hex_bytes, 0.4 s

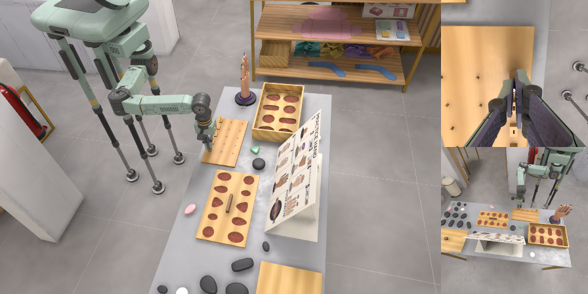R -156 1072 948, 1 100 0, -97 0 26, 2. Base. Camera 1125, -7 75 65, 100 10 0

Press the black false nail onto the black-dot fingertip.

7E37F66D2800800800FFF800800800
